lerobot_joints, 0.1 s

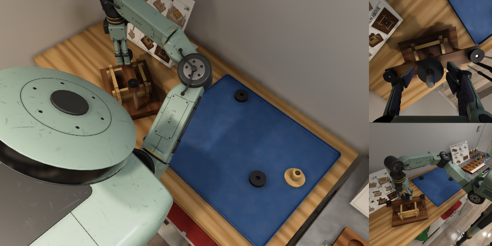R joints -7 117 -79 84 -65 103 137, 538 419 224, 2 0 -100, -66 -75 -1, 73. Torso joints 610. Base. Camera 54 -348 1046, 42 39 -82, 70 -71 2
{"j1.pos": -6.5, "j2.pos": 117.2, "j3.pos": -79.4, "j4.pos": 83.9, "j5.pos": -64.7, "j6.pos": 102.6, "j7.pos": 137.0, "grip.pos": 61, "t1.pos": 609.8, "forward.pos": 0.0, "left.pos": 0.0, "turn_left.pos": 0.0}

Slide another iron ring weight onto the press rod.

{"j1.pos": -6.9, "j2.pos": 118.9, "j3.pos": -78.5, "j4.pos": 81.5, "j5.pos": -63.5, "j6.pos": 104.5, "j7.pos": 136.0, "grip.pos": 61, "t1.pos": 609.9, "forward.pos": -0.2, "left.pos": 0.0, "turn_left.pos": 0.0}
